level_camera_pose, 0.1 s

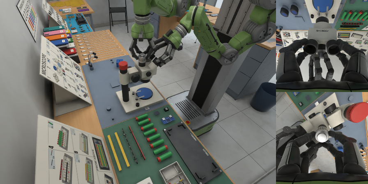R 21 346 603, 3 100 5, -100 2 8, 30, tips 18 -23 146, 18 24 146, -18 6 146, -18 -6 145. L 81 368 615, -70 64 -31, 40 -1 -91, 75, tips 19 46 146, 18 -45 146, -18 -44 146, -18 45 146. Base. Camera 614, 0 70 72, 100 0 0
R505587401503600505400502508030t500500500i500500500m500500500r500500500 L520592404430564469540499409075t500500500i500500500m500500500r500500500 B500500500

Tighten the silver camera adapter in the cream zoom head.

R505587401503600505400502508033t500498500i500501500 L520592404430564468542500409060t498475496i509539491m509538490r509461490
